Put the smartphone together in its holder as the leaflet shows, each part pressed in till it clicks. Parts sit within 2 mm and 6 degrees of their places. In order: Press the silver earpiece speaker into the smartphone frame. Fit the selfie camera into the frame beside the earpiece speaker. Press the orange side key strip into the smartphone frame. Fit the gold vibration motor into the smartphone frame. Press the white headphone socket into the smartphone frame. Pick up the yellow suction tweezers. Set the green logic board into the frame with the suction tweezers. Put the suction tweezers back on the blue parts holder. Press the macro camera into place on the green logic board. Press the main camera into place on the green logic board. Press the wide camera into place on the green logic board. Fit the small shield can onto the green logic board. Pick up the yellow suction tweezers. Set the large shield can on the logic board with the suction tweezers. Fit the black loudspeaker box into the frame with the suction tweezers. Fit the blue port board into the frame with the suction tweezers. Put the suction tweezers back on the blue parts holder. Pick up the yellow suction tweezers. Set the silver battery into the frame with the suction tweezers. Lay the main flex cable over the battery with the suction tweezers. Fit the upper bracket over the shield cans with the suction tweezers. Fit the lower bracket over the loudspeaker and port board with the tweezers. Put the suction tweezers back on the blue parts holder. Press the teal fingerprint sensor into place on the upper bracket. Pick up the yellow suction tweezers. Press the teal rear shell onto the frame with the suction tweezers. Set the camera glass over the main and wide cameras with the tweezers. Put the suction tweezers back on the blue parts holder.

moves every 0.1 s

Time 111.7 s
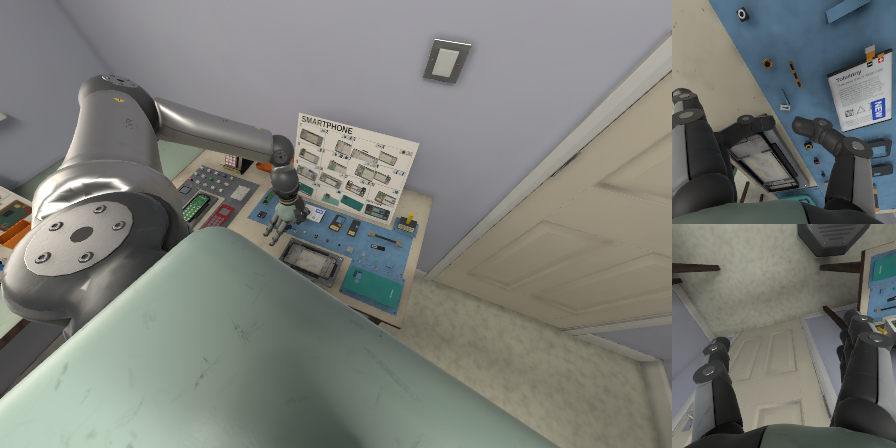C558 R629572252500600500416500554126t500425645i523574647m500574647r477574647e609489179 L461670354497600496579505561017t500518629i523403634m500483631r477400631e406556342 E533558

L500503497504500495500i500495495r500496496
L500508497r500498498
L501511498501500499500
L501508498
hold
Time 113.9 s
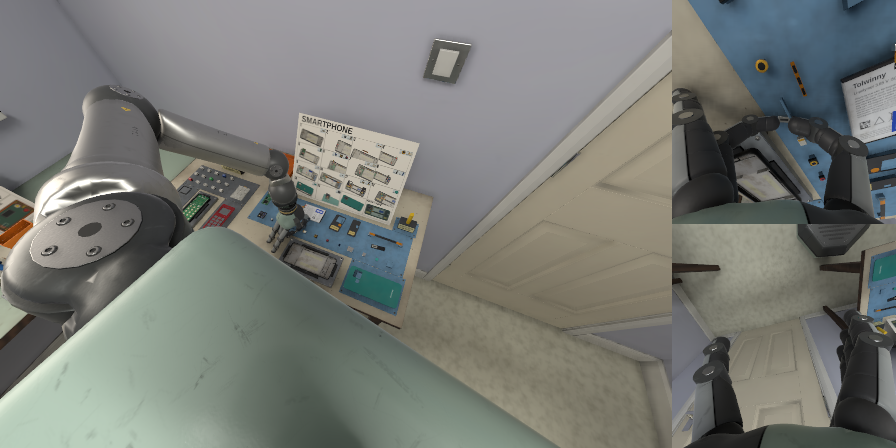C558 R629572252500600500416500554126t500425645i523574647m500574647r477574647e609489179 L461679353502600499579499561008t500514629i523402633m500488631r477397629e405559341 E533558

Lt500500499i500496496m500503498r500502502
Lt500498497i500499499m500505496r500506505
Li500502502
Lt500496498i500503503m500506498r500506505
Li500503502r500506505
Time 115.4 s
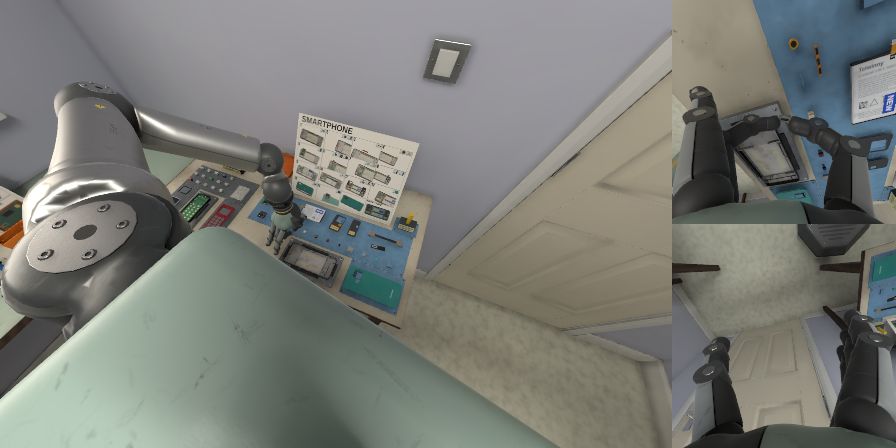C558 R629572252500600500416500554126t500425645i523574647m500574647r477574647e609489180 L460668346501600499569500573008t500514629i523414642m500488631r477414641e399556337 E533558

L496498476500476500500
L496501477500479500500e496500497
L496503477499483500500e498501498
L497504479499489500500e499502499
L496506480500495500500e501503499
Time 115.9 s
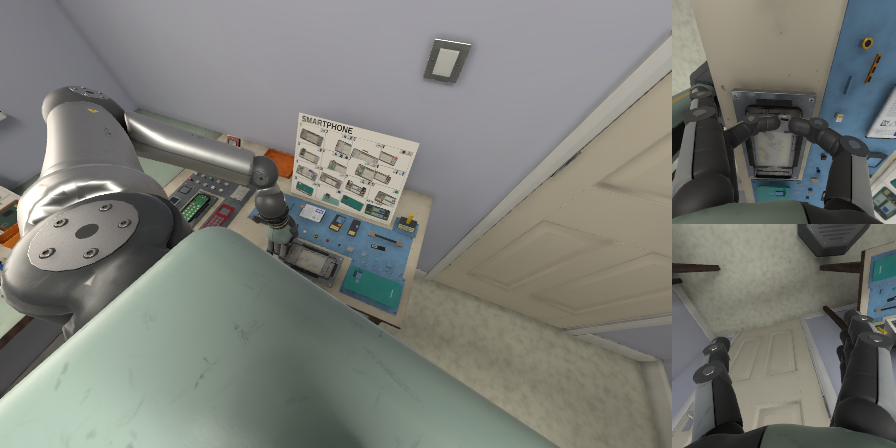C558 R629572252500600500416500554126t500425645i523574647m500574647r477574647e609489180 L458669334501600499540500592008t500514629i523414642m500488631r477418643e396557335 E533558

L498503488
hold
L500500499500500500500
hold
hold
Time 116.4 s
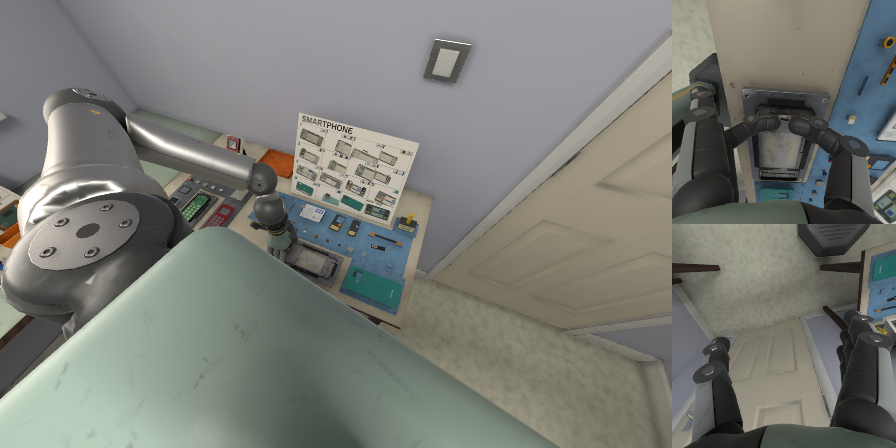C558 R629572252500600500416500554126t500425645i523574647m500574647r477574647e609489180 L458670331501600500539500592008t500514629i523414642m500488631r477418643e396557335 E533558

L500505499
L501510499
L501510499
L501507500
L500504500
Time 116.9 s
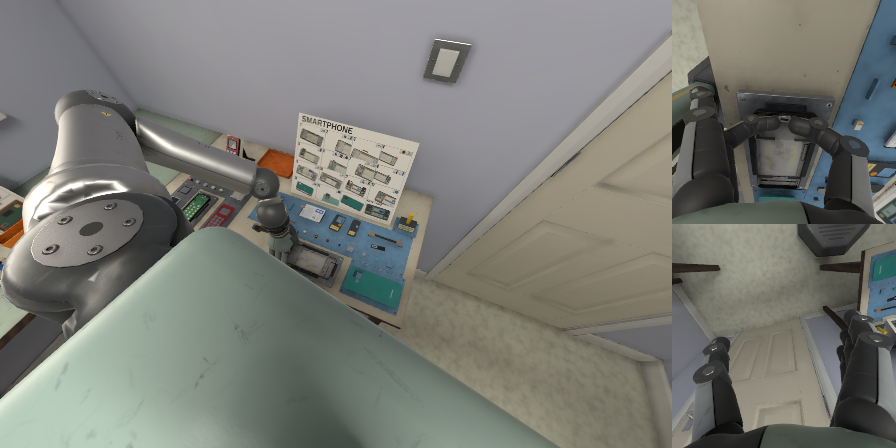C558 R629572252500600500416500554126t500425645i523574647m500574647r477574647e609489179 L459674331501600499539500592008t500514629i523414642m500488631r477418643e398559337 E533558

L500502499
L499501499
hold
hold
Lt500498499i500497498m500503498
Lt500500499i500499500m500501500
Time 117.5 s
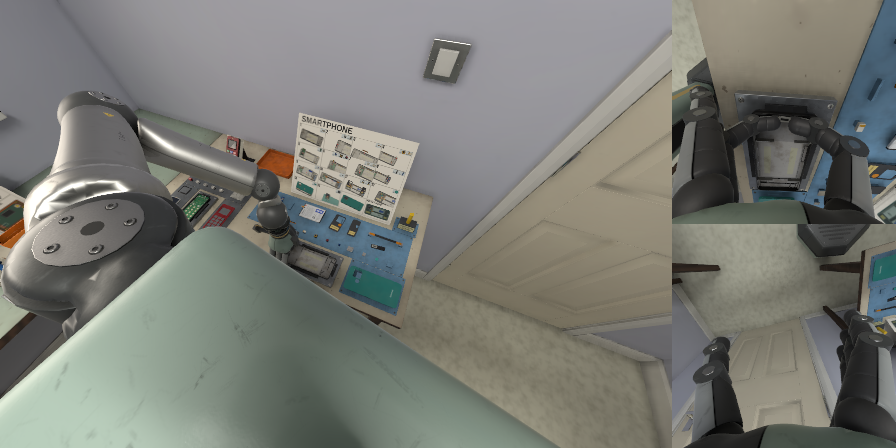C558 R629572252500600500416500554126t500425645i523574647m500574647r477574647e609489180 L459675331501600500539500592008t500514629i523414642m500488631r477418643e398559337 E533558

Lt500501500m500499500
hold
Lt500502500m500498500
Lm500497500r500499499
Lt500503500i500499499m500497500r500497499
Lm500497500
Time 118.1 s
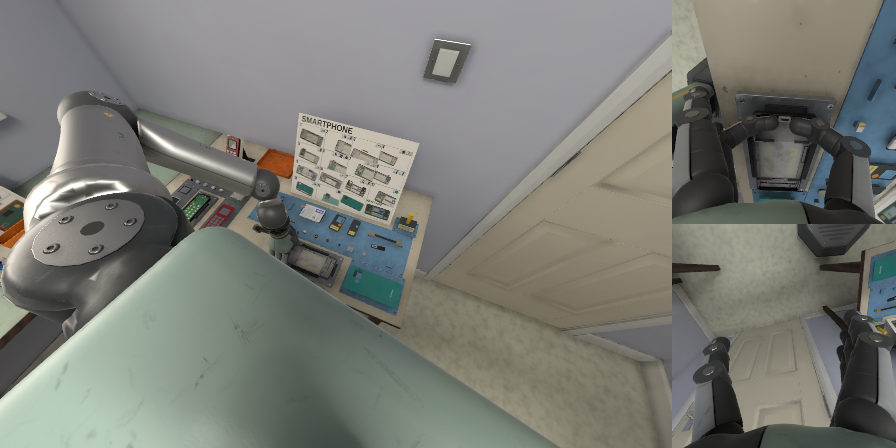C558 R629572252500600500416500554126t500425645i523574647m500574647r477574647e609489180 L458675331501600500539500592011t500515629i523413641m500486631r477417643e398559337 E533558

Li500498499
Lt500502501m500498500
hold
Lr500500499
Lt500500501i500490493m500501500r500483487
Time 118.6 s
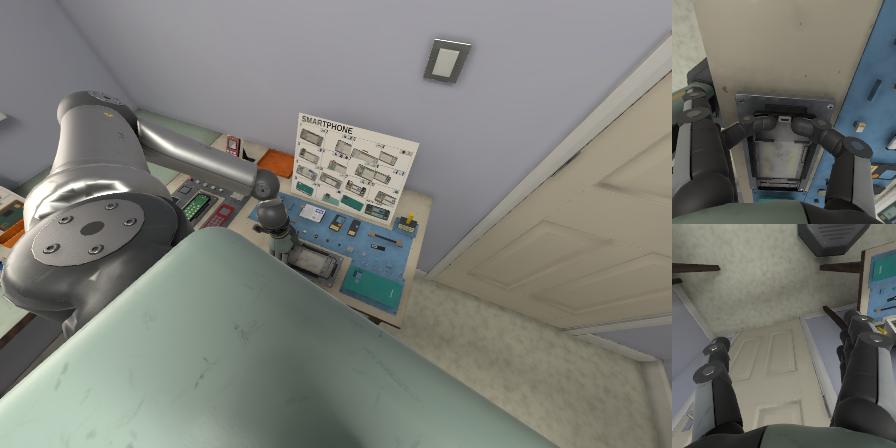C558 R629572252500600500416500554126t500425645i523574647m500574647r477574647e609489180 L458675331501600500539500592015t500517629i523411640m500484631r477415642e398559337 E533558

L500497500t500498499i500487490m500503498r500484488
L500493500i500491493m500504498r500490493
L497487503t500499500m500501500r500493494
L493483510i500496496m500499501
L486484521
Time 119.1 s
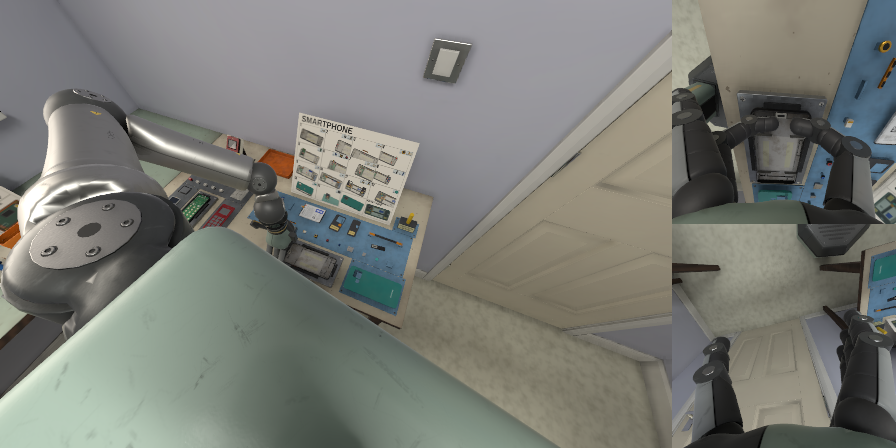C558 R629572252500600500416500554126t500425645i523574647m500574647r477574647e609489179 L457670333501600500539500592011t500516629i523402633m500487630r477399631e395557334 E533558

L479489533
L475494540
L473498543i500494494
L473502543
L476505539
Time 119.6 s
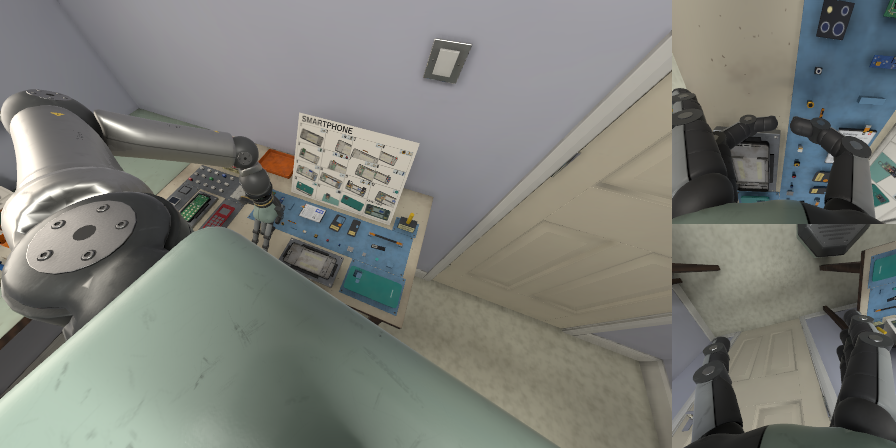C558 R630572252500600500416500554126t500425645i523574647m500574647r477574647e609489180 L444668354502600499539500592012t500516629i523401633m500486630r477398629e389554328 E533558

L480508532i500496496
L486509521
L492507511
hold
L499499500
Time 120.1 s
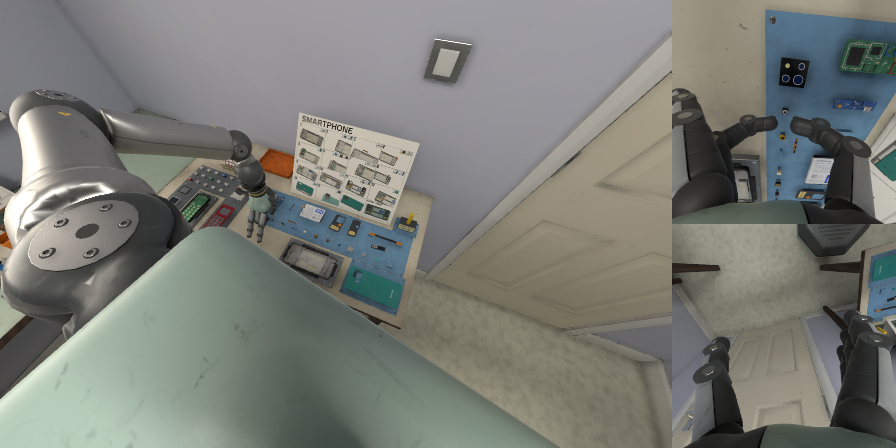C558 R629572252500600500416500554126t500425645i523574647m500574647r477574647e609489179 L438672365502600499539500592012t500516629i523402633m500486630r477398629e390555330 E533558

Li500496496
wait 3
L501500499i500496496
hold
hold
Li500494494
hold
L500500499
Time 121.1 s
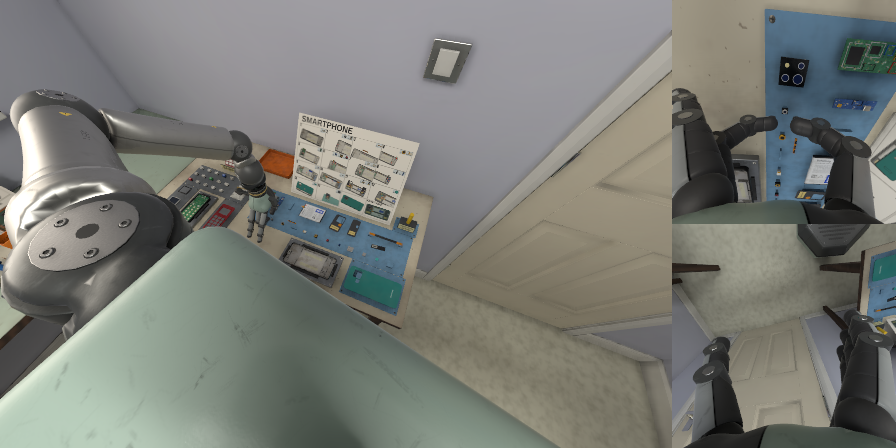C558 R629572252500600500416500554126t500425645i523574647m500574647r477574647e609489179 L438672365502600500539500592012t500516629i523401633m500486630r477398629e390555330 E533558

L501504499i500496496
L501509498
L500509498
L500507499
L501504500
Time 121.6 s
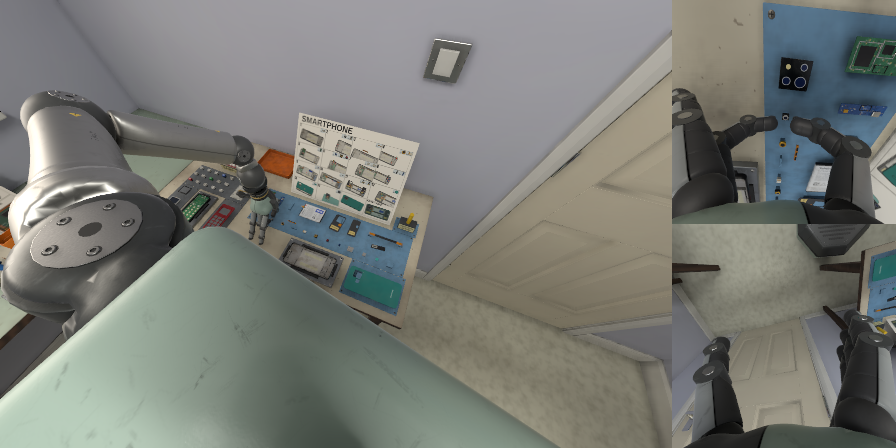C558 R629572252500600500416500554126t500425645i523574647m500574647r477574647e609489179 L438676365502600499539500592012t500516629i523402633m500486630r477398629e392556331 E533558

L500502499i500496496e504498504
hold
hold
hold
Lt500497500m500503500
Lt500495500m500505500
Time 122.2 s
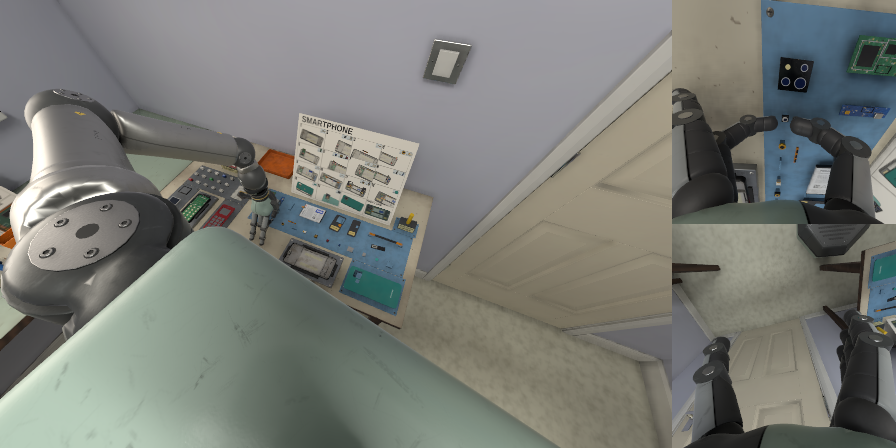C558 R629572252500600500416500554126t500425645i523574647m500574647r477574647e609489179 L438677365502600499539500592012t500516629i523402633m500486630r477398629e392556332 E533558

hold
Lt500496500m500505500
Lt500496500m500505500
Lm500505500
Lt500501499m500501499
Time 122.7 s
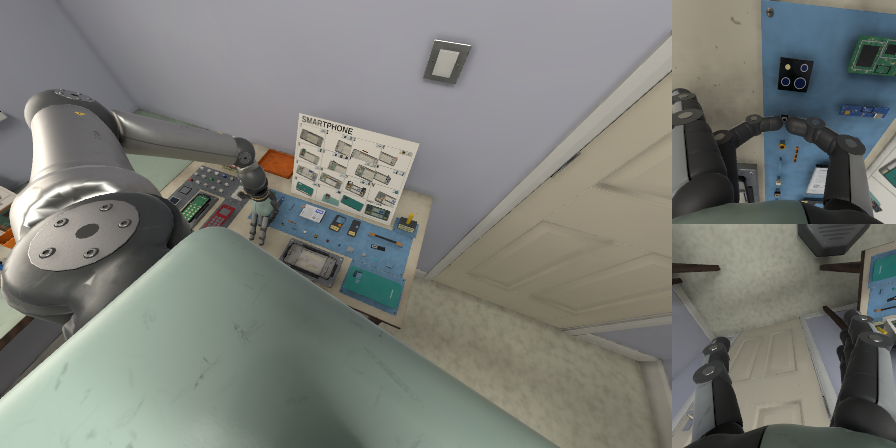C558 R629572252500600500416500554126t500425645i523574647m500574647r477574647e609489179 L438677365502600499539500592002t500511630i523402633m500491632r477398629e392556332 E533558

L500500499t500499498i500497498m500504497r500503503
Lt500498497i500501501m500505495r500505505
Lt500496498i500504503m500506497r500506505
Li500506505m500505497r500506505
Lt500496498r500506505
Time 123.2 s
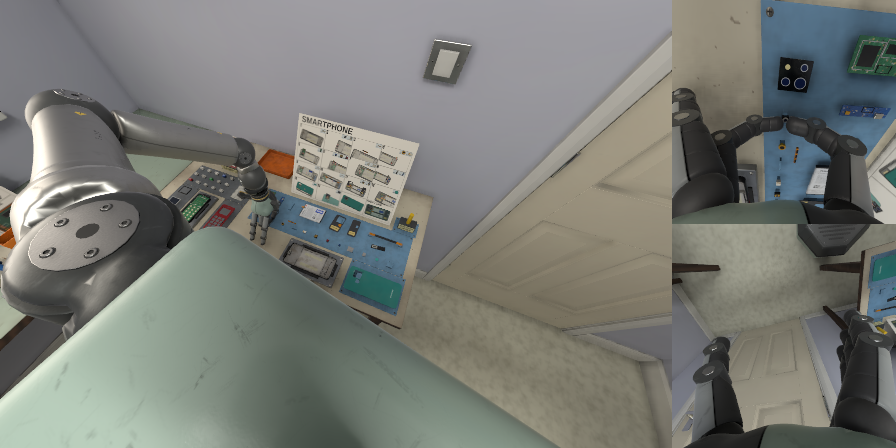C558 R629572252500600500416500554126t500425645i523574647m500574647r477574647e609489179 L438677365502600499539500592002t500511629i523404635m500492630r477403634e392556332 E533558

Li500505503r500507505
Li500503502
hold
L500496499i500504503r500503502
L500492499r500504502
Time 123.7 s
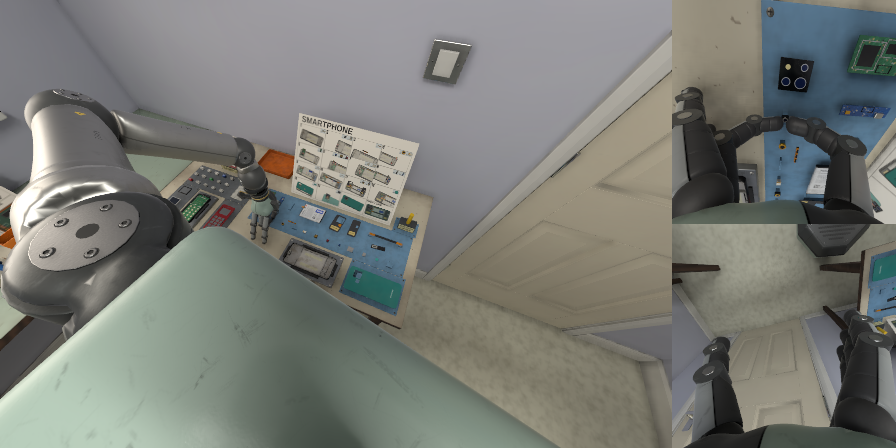C558 R629572252500600500416500554126t500425645i523574647m500574647r477574647e609489179 L438677365502600499539500592002t500511629i523409638m500492631r477410639e392556332 E533558

L502486496i500503502
L505479489i500499499
L511478477r500503502
L517484464i500499499r500504502
L523492455i500502501
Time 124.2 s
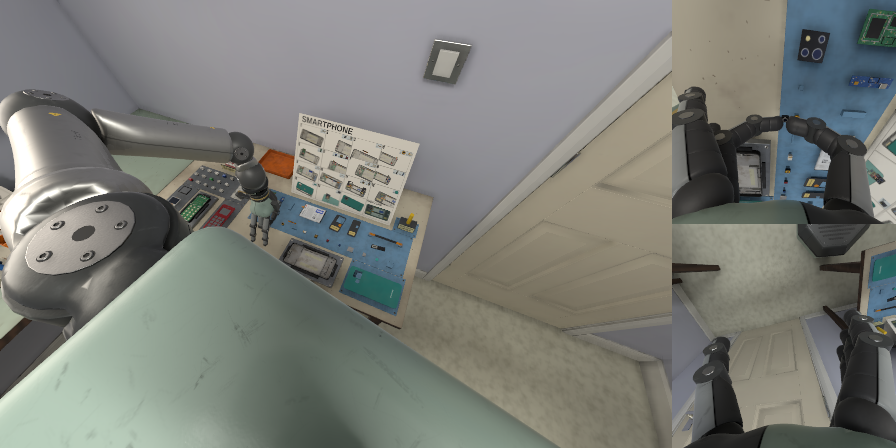C558 R629572252501600500416500554126t500425645i523574647m500574647r477574647e609489179 L443668356502600500539499592002t500511629i523410639m500492631r477416642e388554328 E533558

L525497450
L525501451i500503502
L523504454
L519505461i500503501
L513506472e513503513
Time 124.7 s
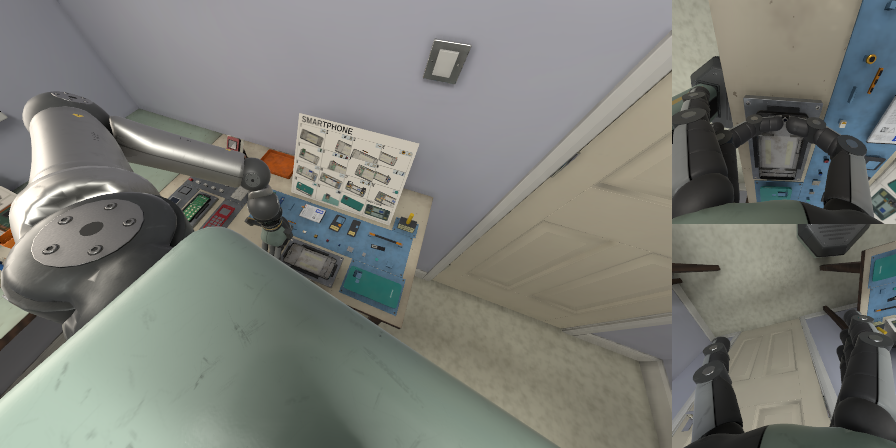C558 R629572252500600500416500554126t500425645i523574647m500574647r477574647e609489180 L455668333501600500539500592002t500511629i523414641m500492630r477418643e392557332 E533558

L507505483
L503502493i500502501
hold
hold
hold
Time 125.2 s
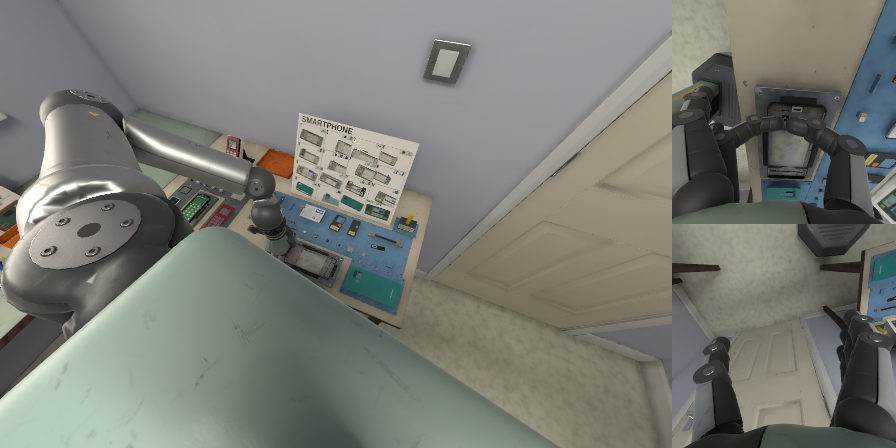C558 R629572252500600500416500554126t500425645i523574647m500574647r477574647e609489180 L457670327501600500539500592002t500511629i523417643m500492630r477418643e395557334 E533558

hold
L500499500
hold
L499500500
hold
hold
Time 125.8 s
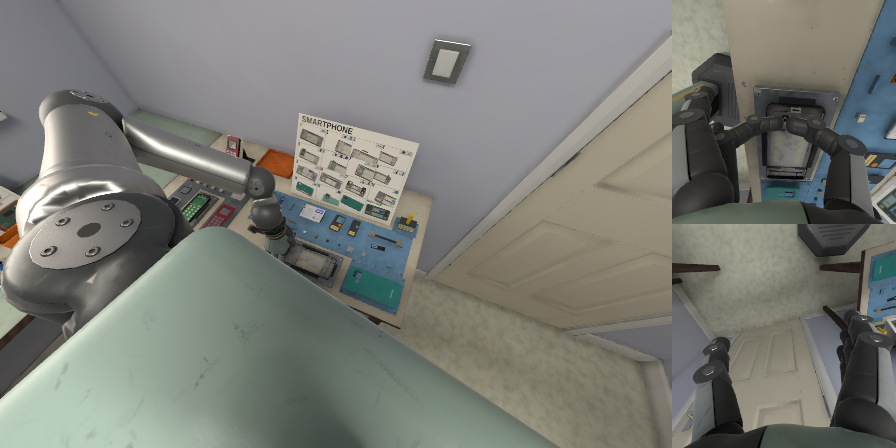C558 R629572252500600500416500554126t500425645i523574647m500574647r477574647e609489180 L457670327501600500539500592002t500511629i523418643m500492630r477418643e395557334 E533558

L500499499
L500502499
L500508499
L500510499
L500508499
L499506499
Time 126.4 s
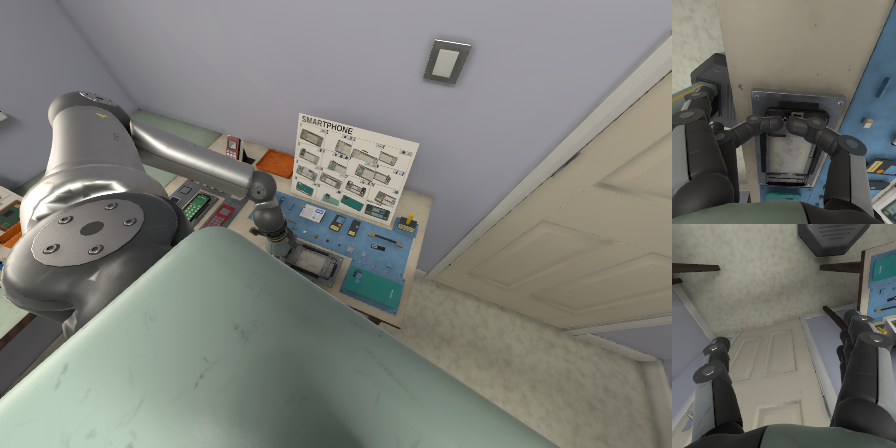C558 R629572252500600500416500554126t500425645i523574647m500574647r477574647e609489180 L457674327501600499539500592002t500511629i523418643m500492630r477418643e396559335 E533558

L500503499
L500501499
hold
hold
Lt500497498m500504498
Lt500499499m500501499
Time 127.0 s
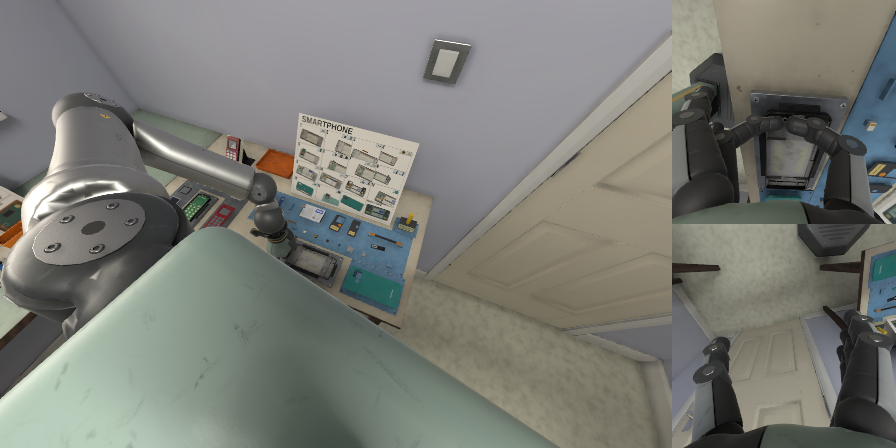C558 R629572252500600500416500554126t500425645i523574647m500574647r477574647e609489180 L457675327501600500539500592002t500511629i523418643m500492631r477418643e397559336 E533558

Lt500501500m500499500
hold
Lt500502500m500499500
Lt500504500i500492496m500496500r500492496
Li500487492m500495500r500487492
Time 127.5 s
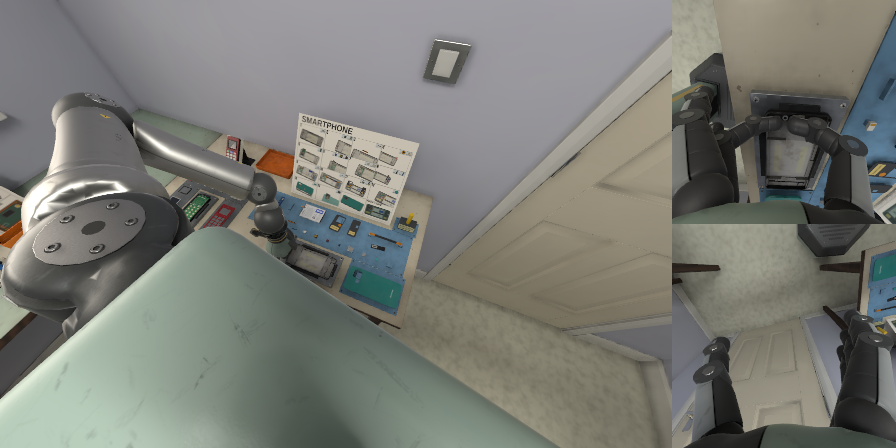C558 R629572252500600500416500554126t500425645i523574647m500574647r477574647e609489180 L457675327501600499539500592004t500512629i523417643m500491631r477418643e397559336 E533558

Li500487491r500485491
Li500489492r500488492
Li500491493r500491493
Lr500494495
Li500496497
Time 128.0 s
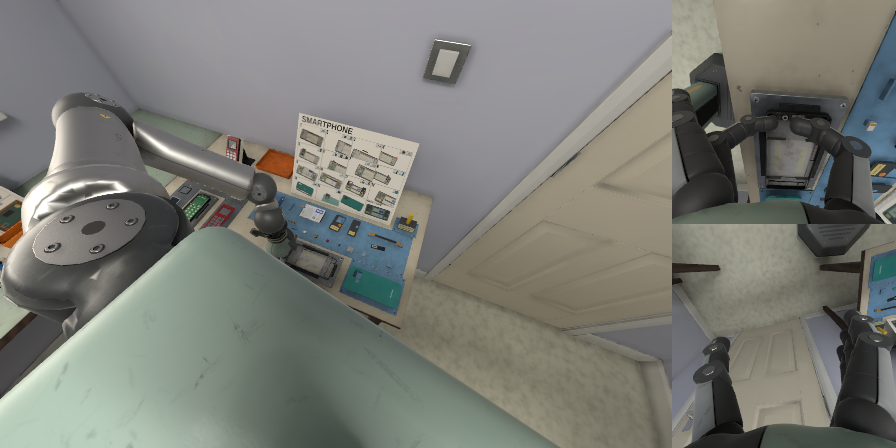C558 R629572252500600500416500554126t500425645i523574647m500574647r477574647e609489180 L457675327501600499539500592012t500515629i523400631m500486631r477401632e397559336 E533558

Lr500496496
Lr500498498
hold
Lr500497497
L499495499i500499499r500497497
L499490501t500502500m500498500
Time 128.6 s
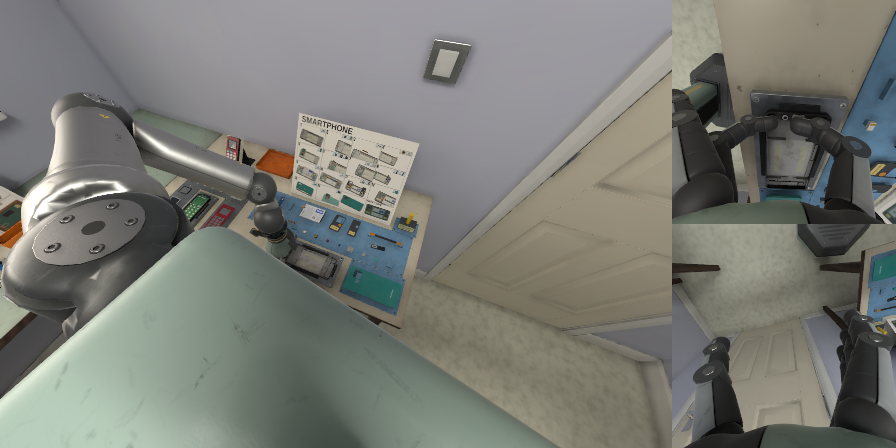C558 R629572252500600500416500554126t500425645i523574647m500574647r477574647e609489180 L457674327501600499539500592012t500516629i523398630m500486631r477400631e396559335 E533558

L500485508500504500500t500505500m500495500
L500484515500509500500t500509500m500491500
L499488519500518501500t500511500i500498498m500489500
L499494521501527501500
L500497520501532501500
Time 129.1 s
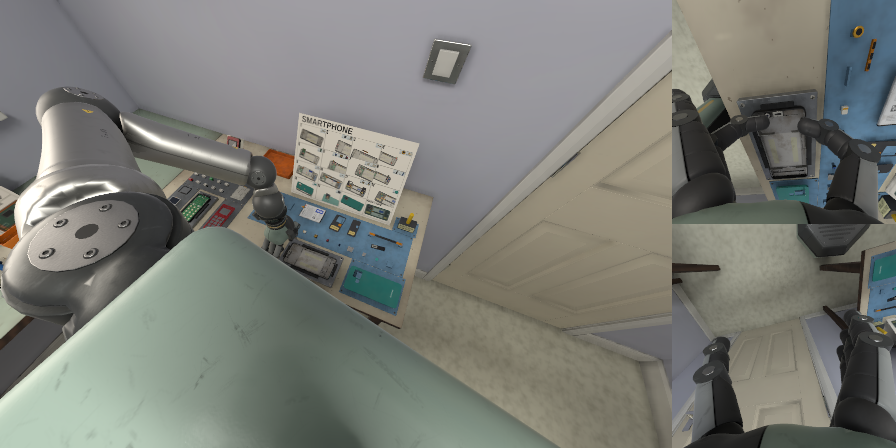C558 R629572252500600500416500554126t500425645i523574647m500574647r477574647e609489180 L457668335501600500562500579032t500525629i523399631m500476631r477400631e395556334 E533558

L500499519500533501500
L500499519500534502500
L499499519500535502500
L499499519500535501500e508496506
L499500519500535501500
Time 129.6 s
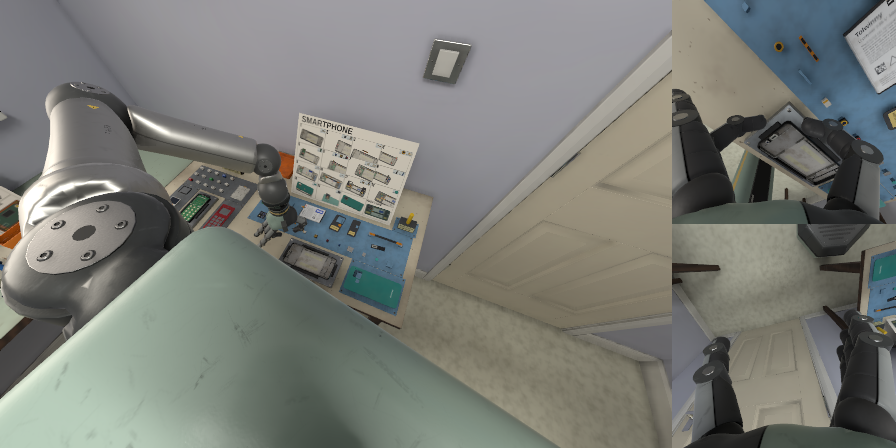C558 R629572252500600500416500554126t500425645i523574647m500574647r477574647e609489179 L457668346498600500597502526037t500528629i523399631m500474631r477400631e398555337 E533558

L499500521500535501500
L499502522499534502500
L499506523499530502500
L500510524500525501500
L499512520500515501500
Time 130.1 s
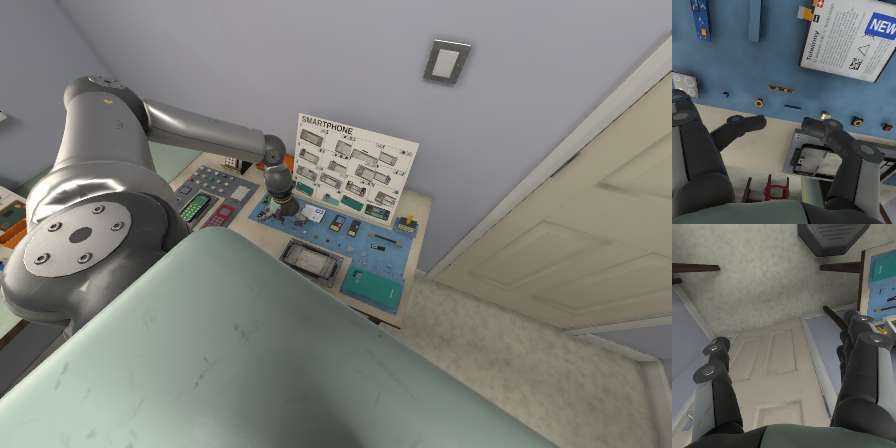C558 R629572252500600500416500554126t500425645i523574647m500574647r477574647e609489179 L456671359496600500595504468037t500528629i523399631m500474631r477400631e403555341 E533558

L499510514500506500500
L499505507
L499501501501500500500
L500500499
hold
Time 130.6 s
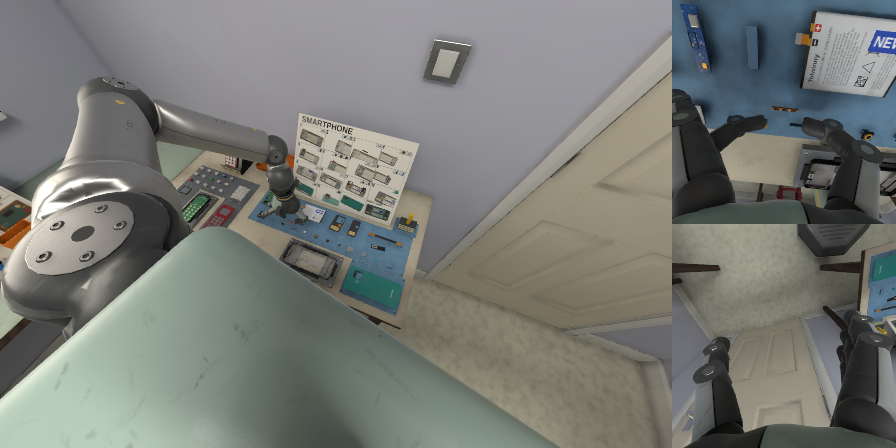C558 R629572252500600500416500554126t500425645i523574647m500574647r477574647e609489179 L456674363496600501593504463037t500528629i523399631m500474631r477400631e405556342 E533558

hold
hold
L500505499500501500500
L500510499
L500509498500501500500
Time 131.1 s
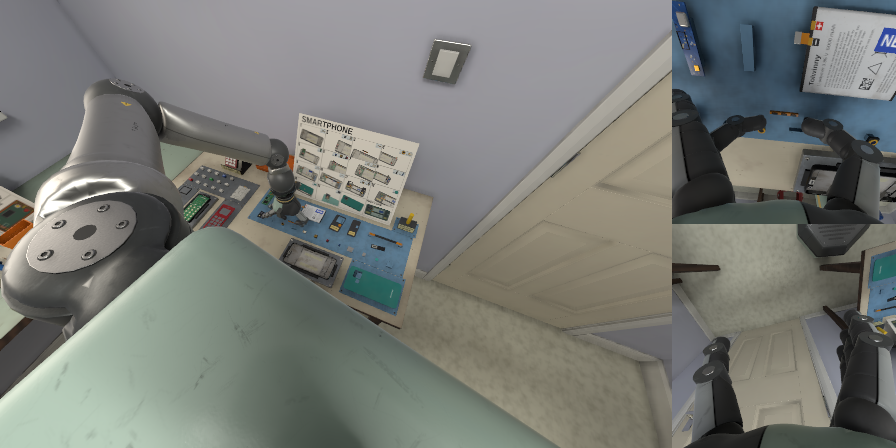C558 R629572252500600500416500554126t500425645i523574647m500574647r477574647e609489179 L456677363496600501592504462037t500528629i523399631m500474631r477400631e406557343 E533558

L501506499
L500504499e505500503
L499503499e505499503
hold
hold
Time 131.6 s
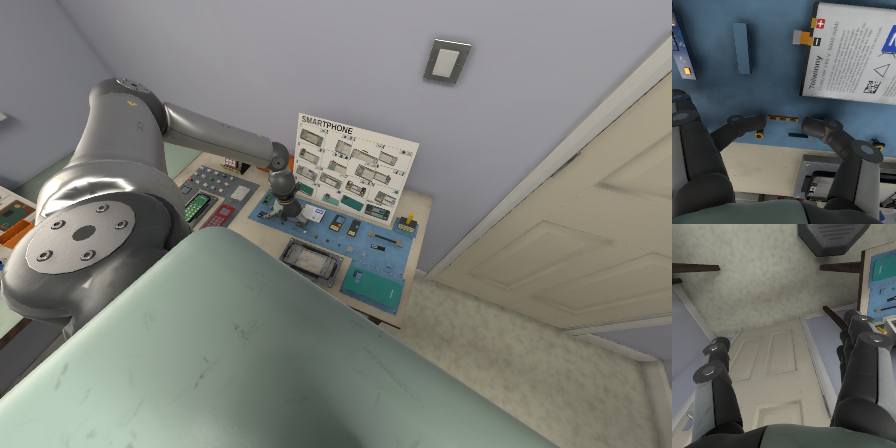C558 R629572252500600500416500554126t500425645i523574647m500574647r477574647e609489179 L456679363496600501592504462037t500528629i523399631m500474631r477400631e408557343 E533558

Lt500497500i500498498m500502500r500498498
Lt500493500m500505500
Lt500494500
Li500498498m500505500
Lm500505500
Lt500502500m500502499
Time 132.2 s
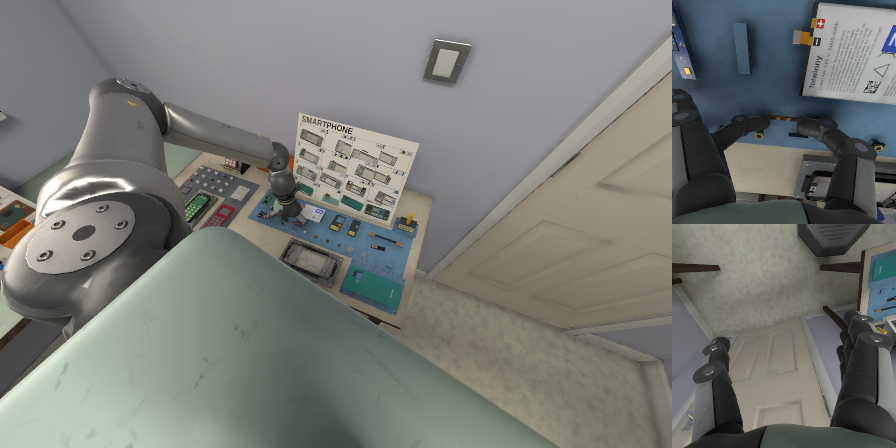C558 R629572252500600500416500554126t500425645i523574647m500574647r477574647e609489179 L456679363496600501592504462028t500523629i523400631m500478631r477400632e408557343 E533558

Lt500500499i500501500m500505498r500499499
Li500503503m500505497r500503502
Lt500497499i500505504m500506498r500505504
Li500504503r500505504
Li500504503r500502502
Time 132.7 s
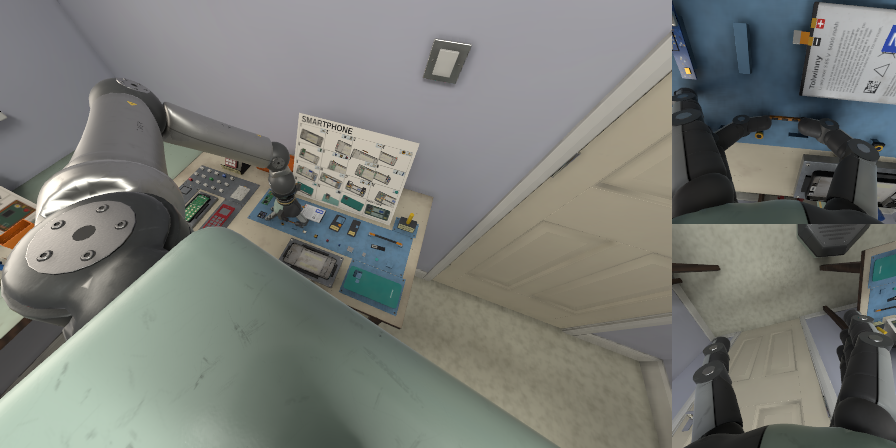C558 R629572252500600500416500554126t500425645i523574647m500574647r477574647e609489179 L456679363496600501592504462027t500524629i523405636m500479631r477407637e408557343 E533558

Li500504503r500501501
Li500505503
L500499499
L500495499
L500489499t500496498i500505503r500501501
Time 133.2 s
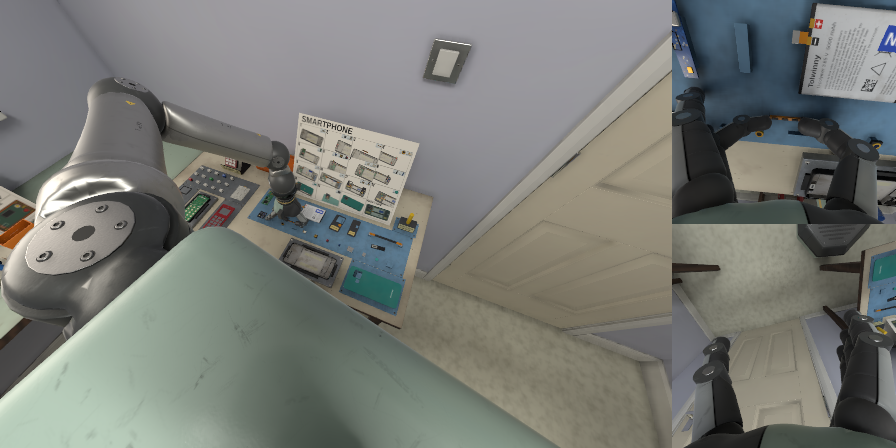C558 R629572252500600500416500554126t500425645i523574647m500574647r477574647e609489179 L457678363496600501592504462027t500524629i523410639m500479631r477408638e408557343 E533558

L502482495i500505503
L505477489
L513478479i500504502
L519483469
L524491461
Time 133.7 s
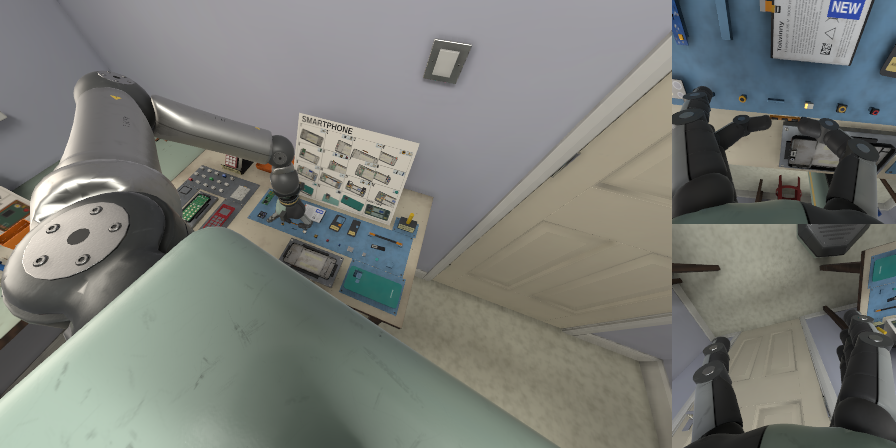C558 R629572252500600500416500554126t500425645i523574647m500574647r477574647e609489179 L463667352496600501592504462027t500524629i523416642m500479631r477409639e406554342 E533558

L526497458i500502501
L525502459e525504514
L523504462
L517505471
L510506481
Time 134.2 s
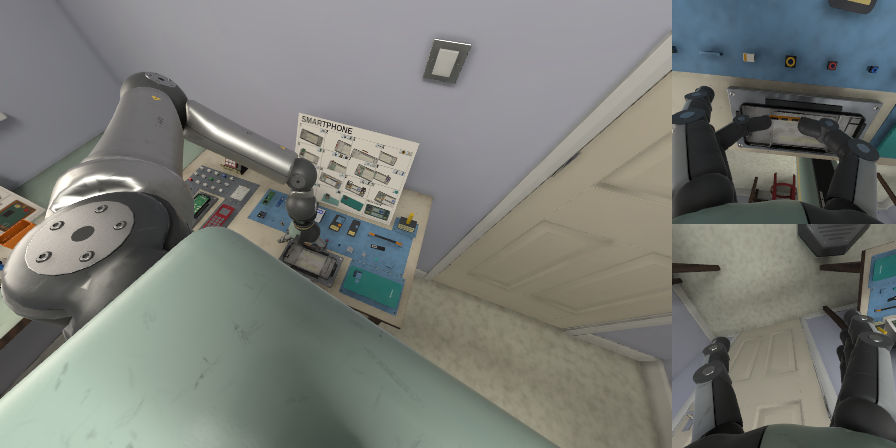C558 R629572252500600500416500554126t500425645i523574647m500574647r477574647e609489179 L474669335495600501592505462027t500524629i523418643m500479631r477409639e418557349 E533558

L505504491
L501501496499500499500
hold
hold
L499505500
